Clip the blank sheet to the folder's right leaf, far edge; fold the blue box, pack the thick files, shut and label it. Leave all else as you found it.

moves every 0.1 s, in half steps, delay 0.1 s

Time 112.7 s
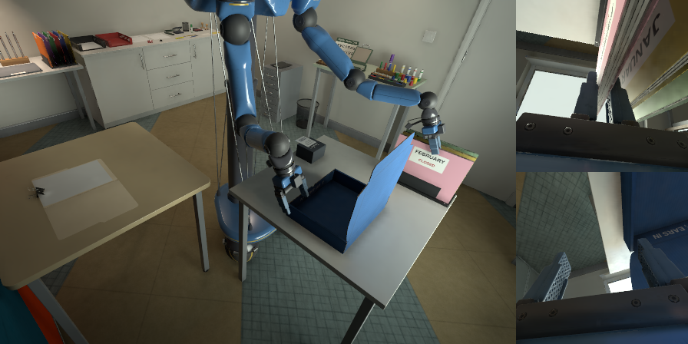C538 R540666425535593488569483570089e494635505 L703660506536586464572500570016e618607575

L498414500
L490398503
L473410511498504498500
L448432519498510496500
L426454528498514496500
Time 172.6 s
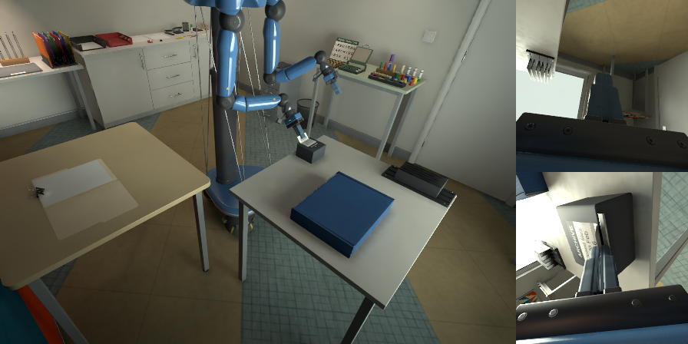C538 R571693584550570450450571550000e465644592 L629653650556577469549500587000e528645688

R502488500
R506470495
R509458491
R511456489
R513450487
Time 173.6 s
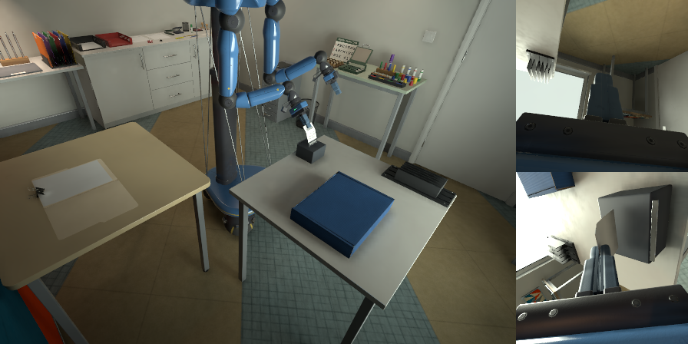C538 R576672577550571450449571550000e469645594 L629653650556577469549500587000e528645688

R531494390500496500500
R532496384500496500500
R532498380500496500500
R532498382500496498500
R532498382498496498500
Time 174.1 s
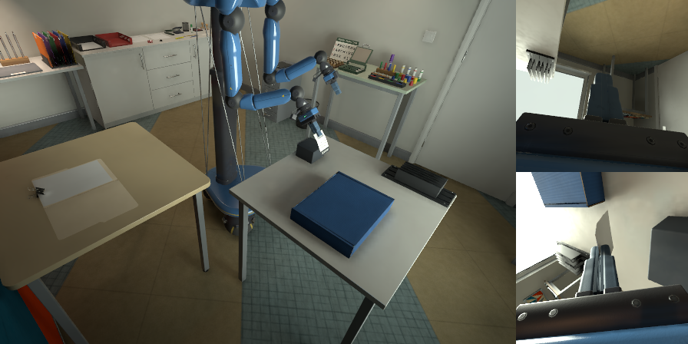C538 R585670547552571453447570548000e478645594 L629653650556577469549500587000e528645688

R532498382498496500500
R532498380
R532498382500498500500
R532498382500496500500
R531498390500496500500
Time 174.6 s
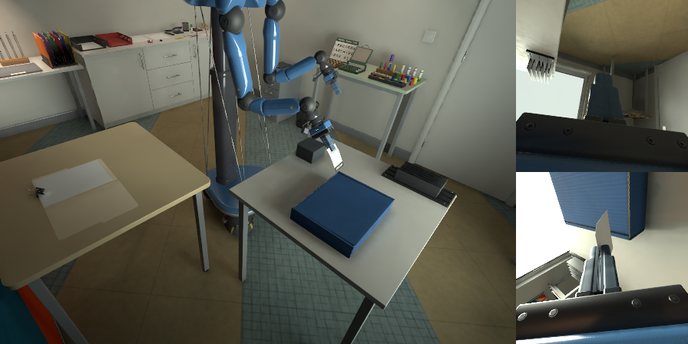C538 R594669514554571454446571546000e495642582 L629653650556577469549500587000e528645688

R519498434
R506500479
R500500500
hold
hold
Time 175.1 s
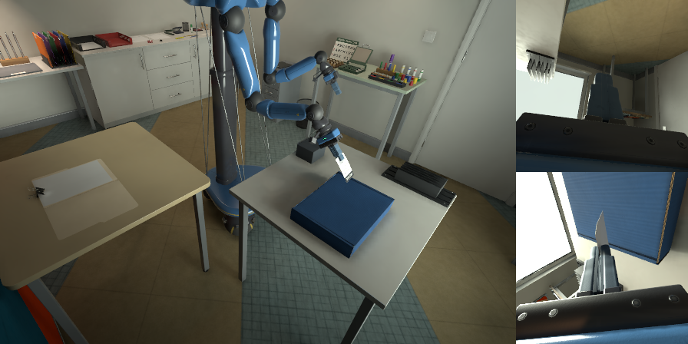C538 R598669499554571455445570545000e503638573 L629653650555577469549500587000e528645688

hold
hold
R502502502
hold
hold
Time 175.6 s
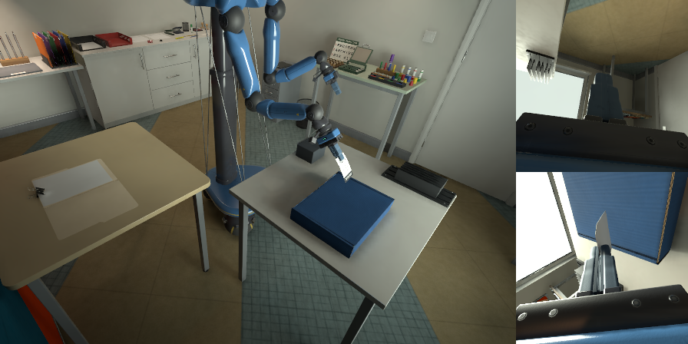C538 R598669499554571455445570545000e503638573 L629653650555577469549500587000e528645688

hold
hold
B502499499
B508494496
B516488491
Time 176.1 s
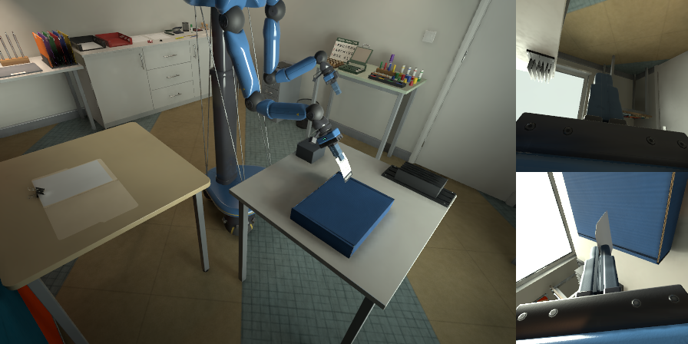C538 R598669499554571455445571545000e503638573 L629653649555577469550500587000e528645688

B523483487
B528480485
B530478484
B529478485
B524482487
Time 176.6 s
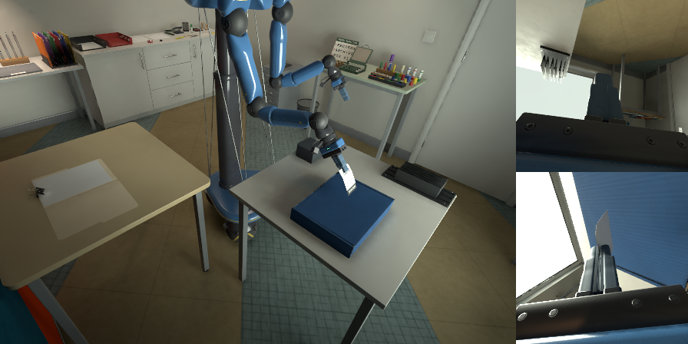C538 R597670476552571452448570548000e505638558 L636654625554577466554500584000e536645671

B518487490
R497494506 B510493494
hold
hold
hold
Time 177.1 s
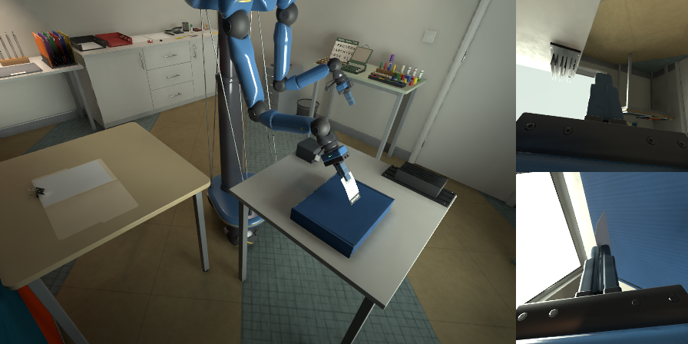C538 R596670465551571451449570550000e507638547 L639653613553577465556499583000e541645660

hold
hold
hold
hold
hold
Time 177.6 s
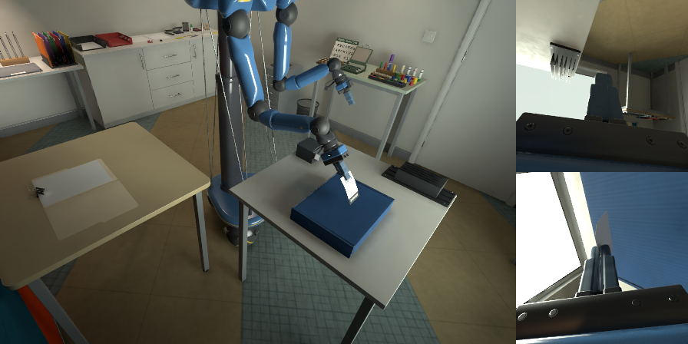C538 R596669466551571451449570550000e507638547 L638653613553577465556500583000e541645660

hold
hold
L484508459498502498500
L470516419498504496500
L462518407498504496500
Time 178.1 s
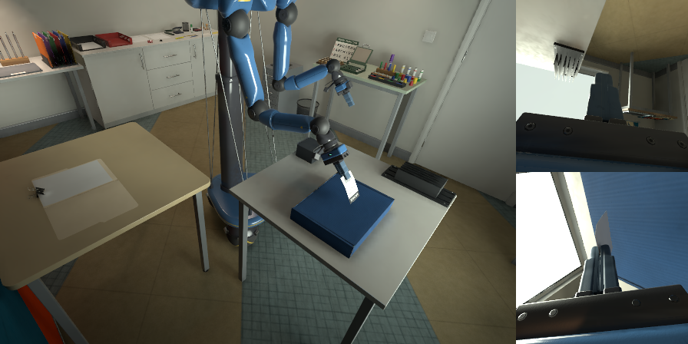C538 R596669466551571451449571549000e507638547 L637654610553577464557500582000e541645660

L462518407495504494500
L463518409495506494500
L463518409496506496500
L465518409496504496500
L464518407496504496500
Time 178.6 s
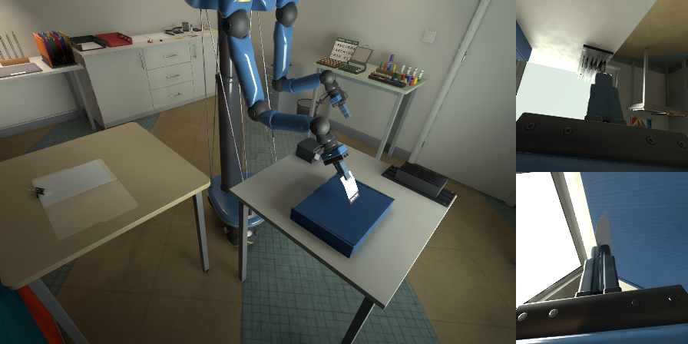C538 R596669466551571451449570549000e507638547 L626660582555573459560500580000e541645660

L464520407496506496500
R500504498 L465518409496506496500
R506524495 L463518409496506496500
R509542493 L463518409496506496500
R502546500498500498500 L465518409496504496500
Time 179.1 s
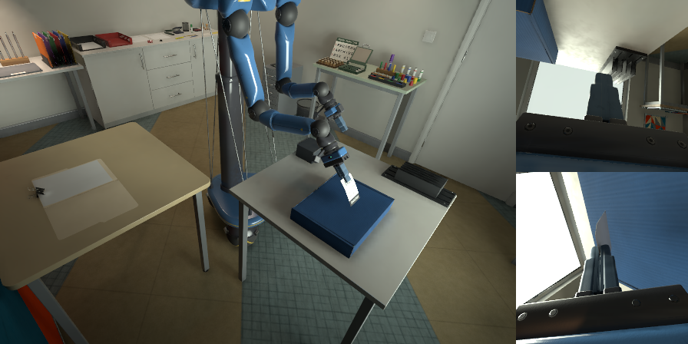C538 R596672465551571451449570549000e507638547 L617665559556570454563500577000e545644652

R493544507496500496500 L465518409496504496500
R484542516493500493500 L463518409495506494500
R478538520491500491500 L463516409495506494500
R478538520491500489500 L463516411496506496500
R484542518491500489500 L463518409496506496500
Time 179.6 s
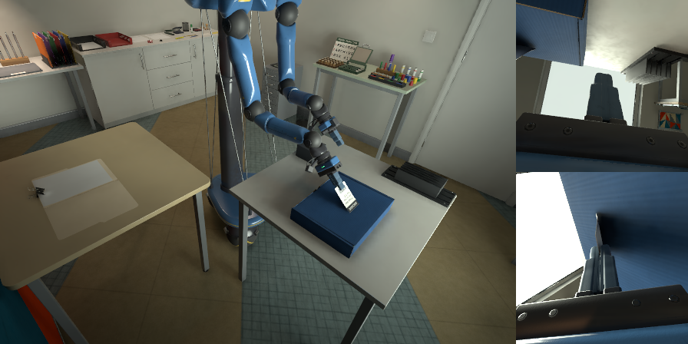C538 R593685468555565447453576545000e502640551 L605671530557565449567500574000e548642638

R485544514491500491500 L463520409496504496500
R489540511491500493516 L465518415496504496500
R494524505 L479510450
R498508502 L495502486
hold
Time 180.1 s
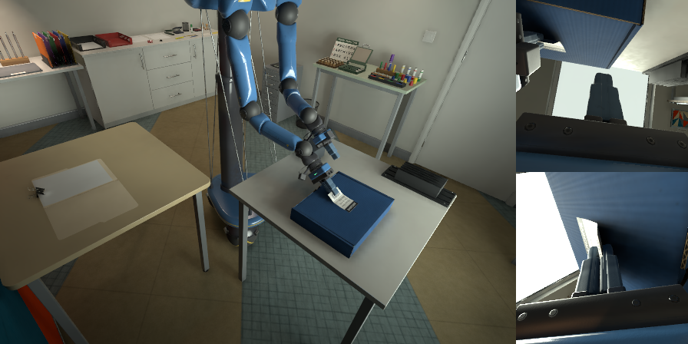C538 R590694471559558443459582540012e497642556 L597675511557561445569500572000e548636621

R498496504
R489488511 L500498502
R478480520500500498500
R474474525
R476476523
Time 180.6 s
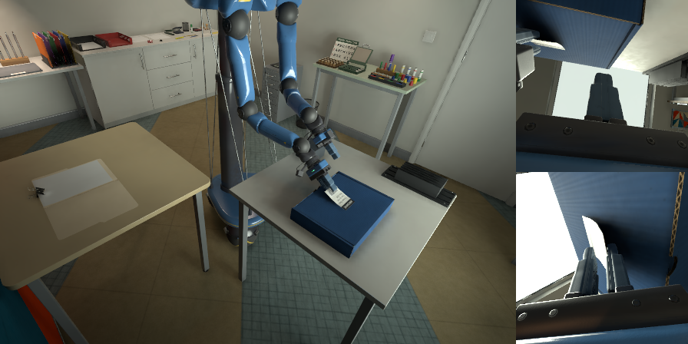C538 R587691474559557443459582540016e494643559 L598675511557561445570500572000e548636621

R485486514
hold
hold
hold
hold
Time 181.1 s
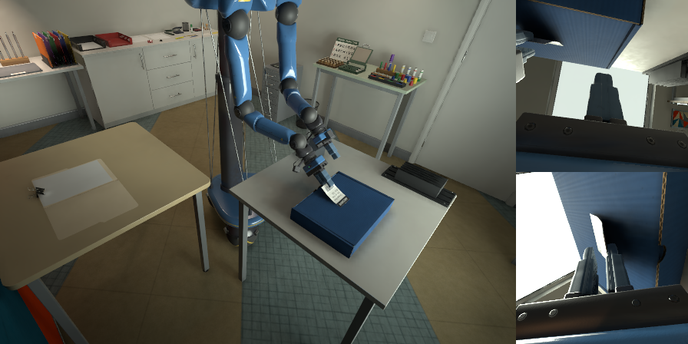C538 R585689477559557443459582540016e490644562 L598675511557561445569500572000e548636622

hold
R498496500
hold
hold
hold
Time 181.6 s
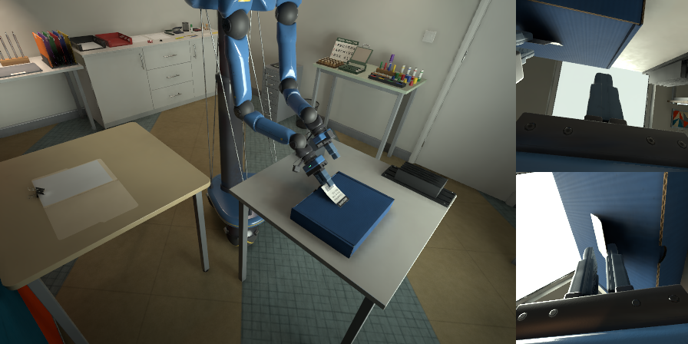C538 R584688477559557443459582540016e490644562 L598675511557561445569500572000e548636621

R500498500500500500484 L500500500
hold
hold
hold
R500500500
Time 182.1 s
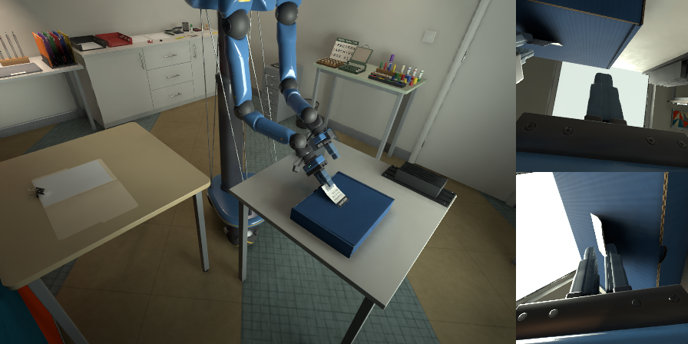C538 R584688477559557443459582540006e490644562 L598675511557561445569500572000e548636621

hold
R505488493502500504500
R518464482507500507500
R529450473509500509500
R533456468511500511500
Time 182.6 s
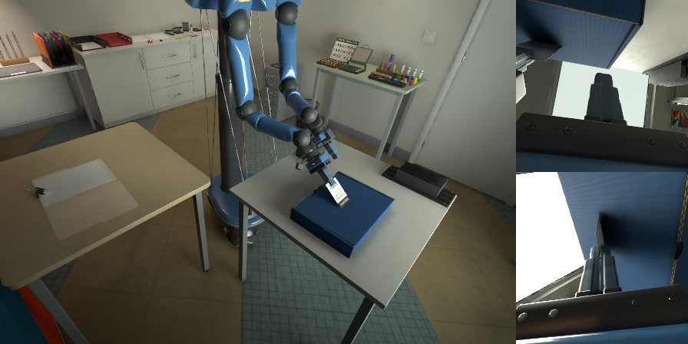C538 R587683474557561445456579542000e493643560 L598675511557561445569500572000e548636621

R537462464511500511500
R540468462509500511500
R531488471507500507500
R513514489502500502500
R494534505498500498500
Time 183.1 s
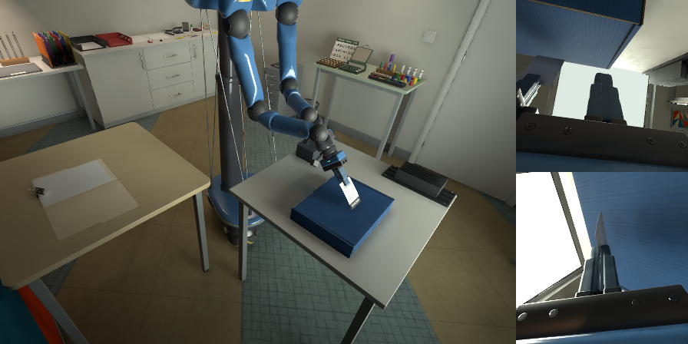C538 R596677465551570450450571549000e506638548 L598675511557561445569500572000e548636621

R482542516495500494500
R478546520495500494500
R482548518
R487548513
R493546509
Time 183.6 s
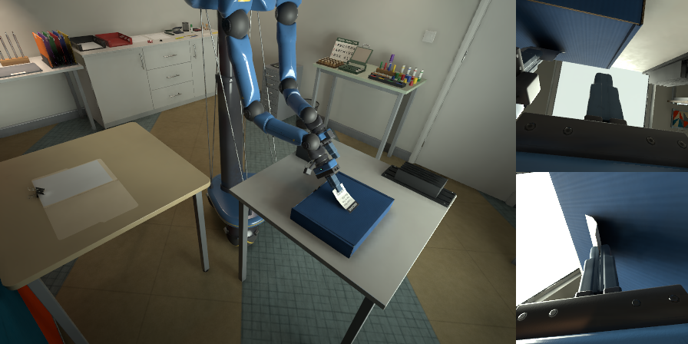C538 R592689469553567448452574547000e502640552 L598675511557561445570500572000e548636621

R495532507500500500516
R498512502
R500502500
hold
hold
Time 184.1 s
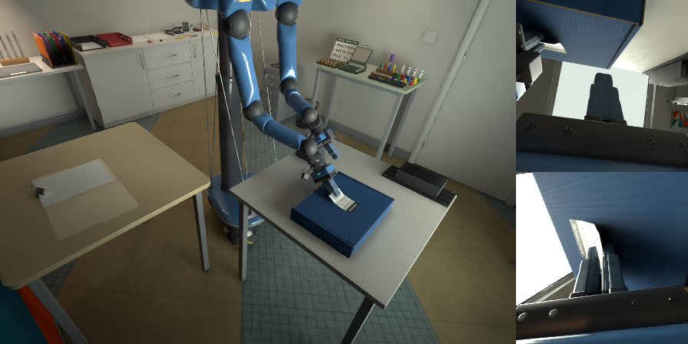C538 R591695470553567448452574547015e501641552 L598675511557561445569500572000e548636621

hold
R498498502505500506500
R495498507514500515500
R489496511520500520500
R484492516520500520500
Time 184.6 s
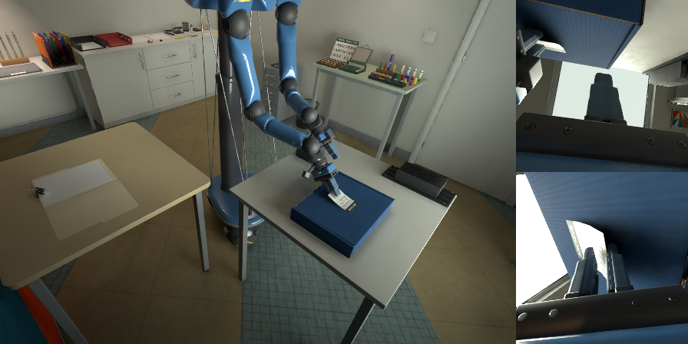C538 R590695471548574453447567552016e502640551 L598675511557561445569500572000e548636621

R478488520516500516500
R471486527513500513500
R474490525509500509500
hold
R498498502
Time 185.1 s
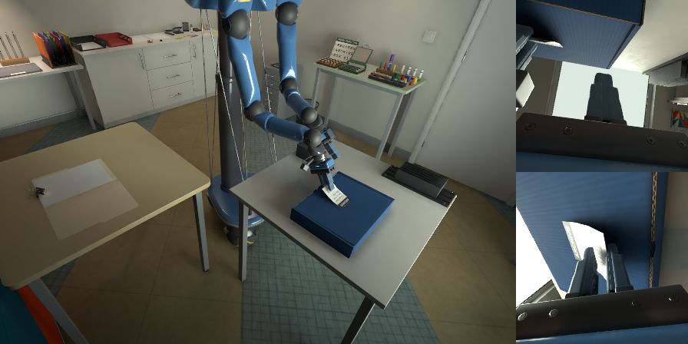C538 R584692476538585463439553559016e502640551 L598675511557561445569500572000e548636621

hold
hold
hold
hold
R504504498509500511500
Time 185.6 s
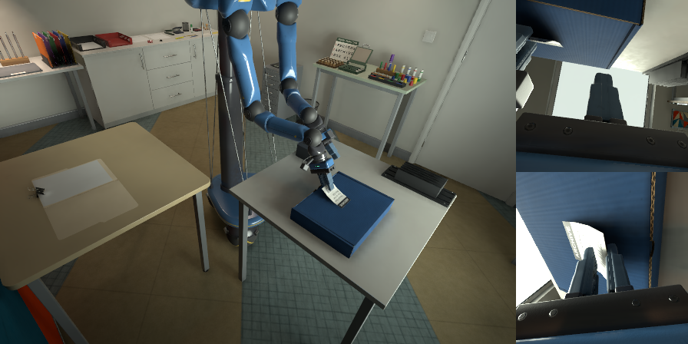C538 R584692476538585463439553559016e502640551 L598675511557561445569500572000e548636621

R507508493520500520500
R509508493525500524500
R507508493523500524500
R505506493523500524500
R505506493523500524500
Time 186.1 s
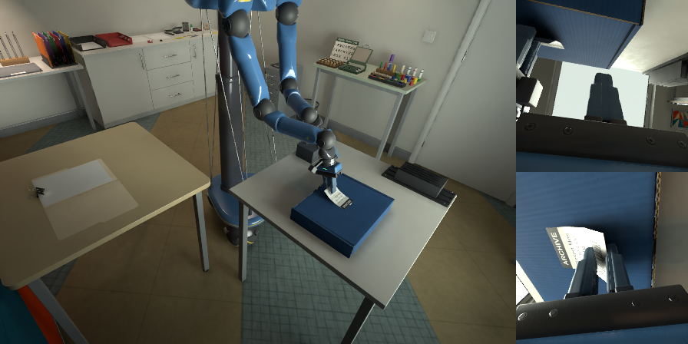C538 R586694475521596480431529567016e513634542 L598675511557561445569500572000e548636621

R505504493523500524500
R504502496522500522500
R491498507514500515500
R480496520507500507500
R484498518
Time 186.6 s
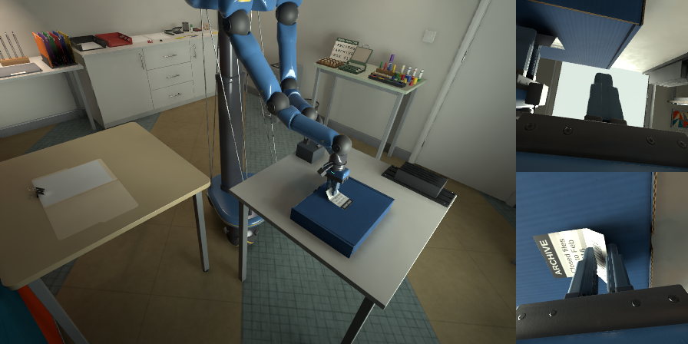C538 R586695475503600497428504570016e526620529 L598675511557561445569500572000e548636621

hold
hold
hold
hold
hold
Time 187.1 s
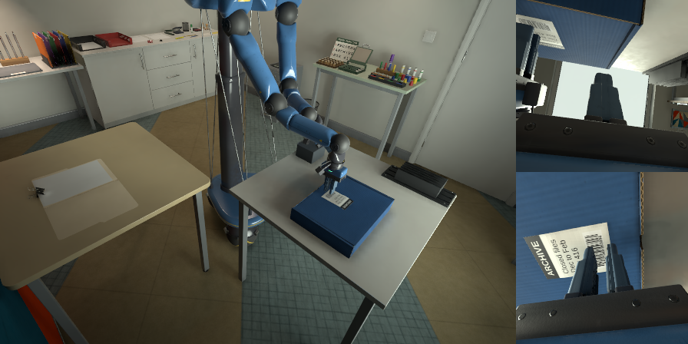C538 R585695476502600498428503570016e525622531 L598675511557561445569500572000e548636621

R509492491489500489494
R518482482480500478491
R522480480475500474500
R524480477475500474484 L502504498
R524484477475500476500 L513530489
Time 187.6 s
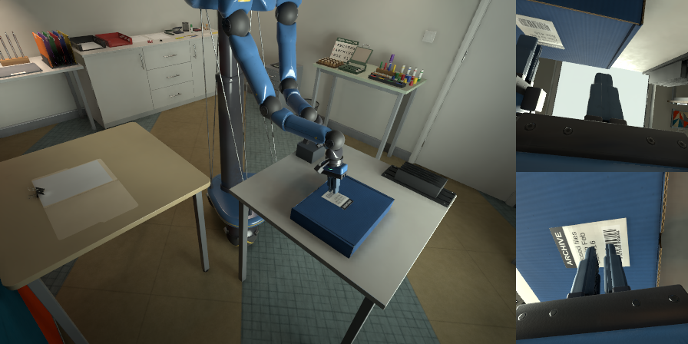C538 R589691472518597483431525568005e520628535 L598675511557561445570500572000e548636621

R526490475475500476500 L524556477
R527498473475500474500 L527564473
R529502471477500474500 L524562477
R529506471477500476500 L516554484
R527508473477500476500 L509546491
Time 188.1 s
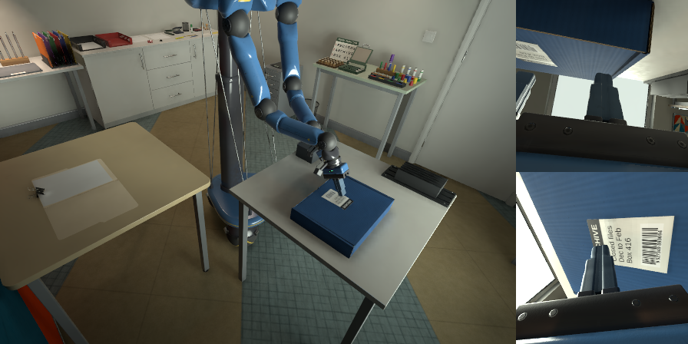C538 R596690465539584462440554559000e514633540 L604690505557561445569500572000e552631613

R522516480480500480500 L504540496
R516524484484500486500 L500534500
R511530491489500489500 L500520500
R507534493493500493500
R506524495498500496500 L501520508
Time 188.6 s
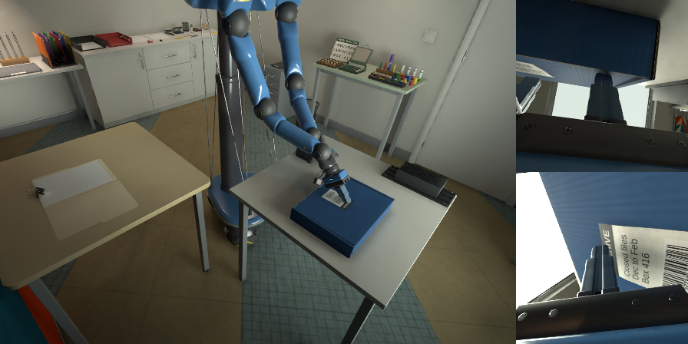C538 R601695461550571451449571549000e514633541 L604696503557560444570500572000e554625605

hold
hold
R496510502
R491508509
R484508516
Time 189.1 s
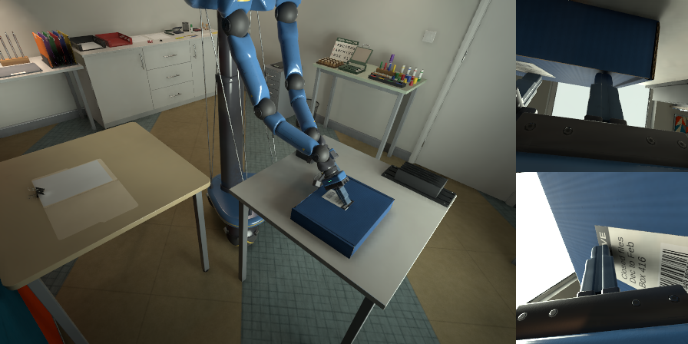C538 R601697460552569449451573548000e514633541 L604696503557560444570501572000e554625605

R480508520
R478508520
R478508520
R487508513
hold
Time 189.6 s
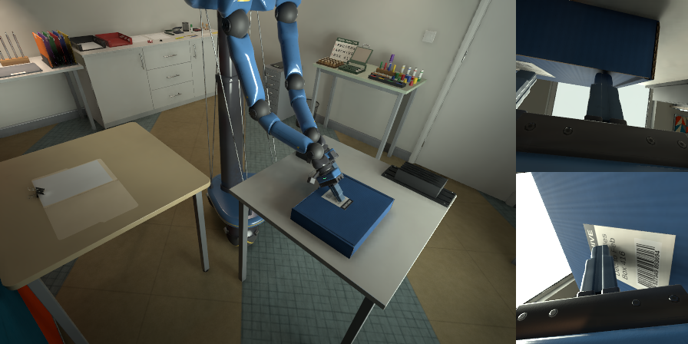C538 R596697465552569449451573548000e508637546 L604696503557560444570501572000e554625605

hold
R487508511
R478508520
R474508525
R473508527
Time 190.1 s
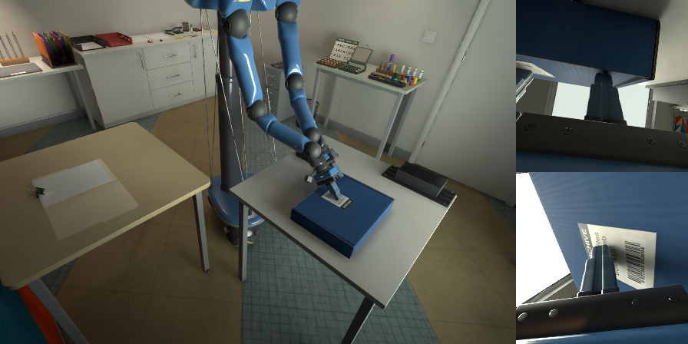C538 R593697468552568449451573548000e505639549 L604696503557560444570501572000e554625605

R472508525
R474508525
R474508525
R476506525
R484506516
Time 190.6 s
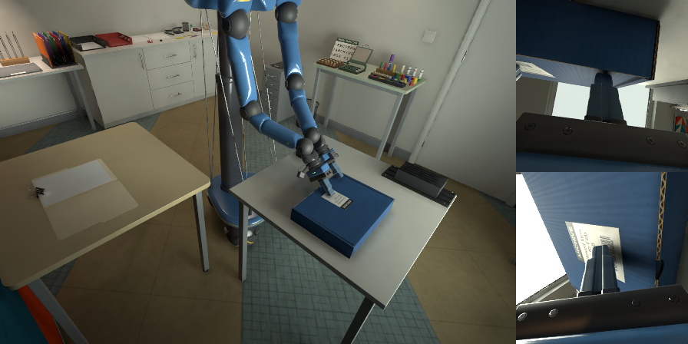C538 R586697475552568449451573548000e498642555 L604696503557560444570501572000e554625605

hold
hold
hold
R493482507 L497490512
R484458516500500502514 L494460517504500504514
R476440525500500500500 L492428519
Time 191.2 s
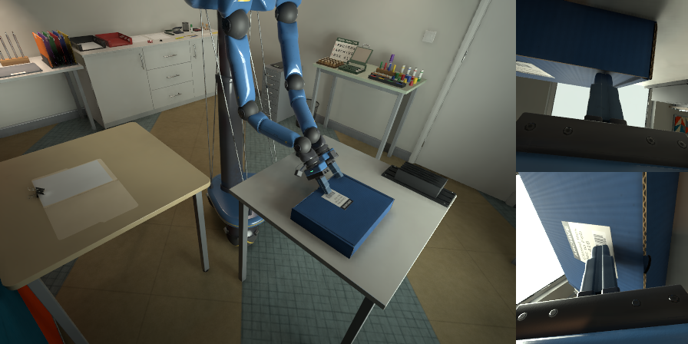C538 R584696477552569450450572548000e495643558 L604696505557561445569500572000e553627608

R467432534500500500540 L490420535500500500540
R458426540500500500540 L491416551500500500540
R453422547500500500540 L494414561500500500540
R451422547500500500540 L497416567500500500540
R450426545500500500529 L497418565502500498537
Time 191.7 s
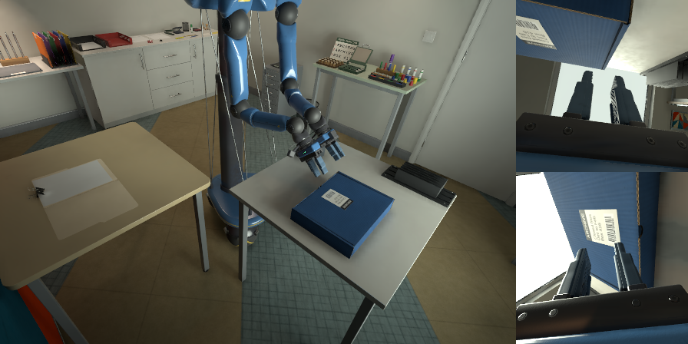C538 R574677487552569450450572548040e484645568 L602674515556562445570501572033e549637625

R467450532 L497444545
R489482511 L500478518500498500500
R500500500
hold
hold
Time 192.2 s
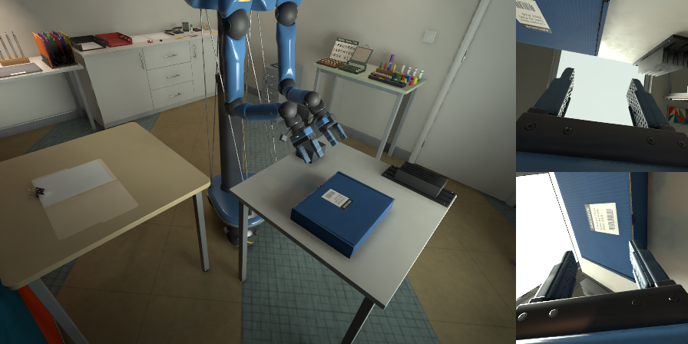C538 R567666493552569450450572548069e478645573 L601662525556562445570500572070e548640633

hold
hold
hold
hold
hold
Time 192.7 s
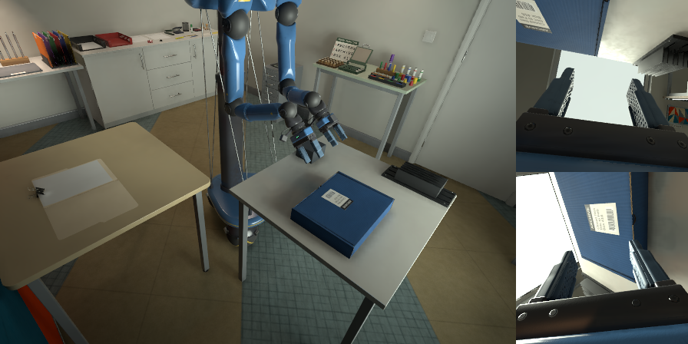C538 R567666493552569450450572548069e478645573 L602662525557562445569500572070e548640633

hold
hold
hold
hold
hold
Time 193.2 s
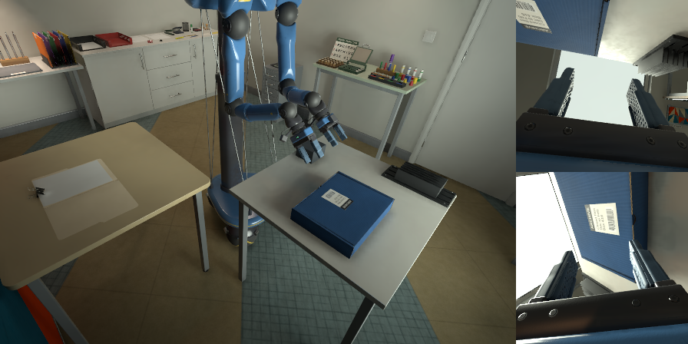C538 R567666493552569450450572548069e478645573 L602662525557562445569500572070e548640633

hold
hold
hold
hold
hold
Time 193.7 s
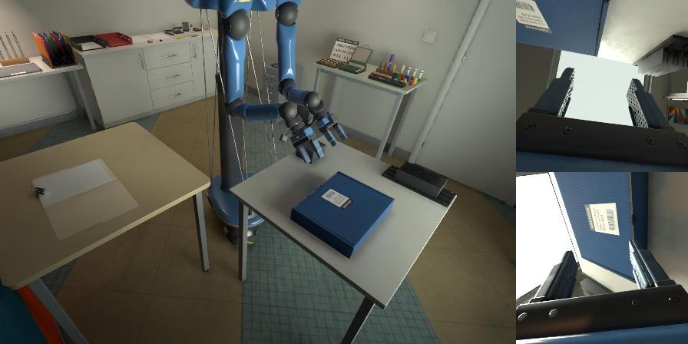C538 R567666493552569450450572548069e478645573 L602662525557562445569500572070e548640633

done
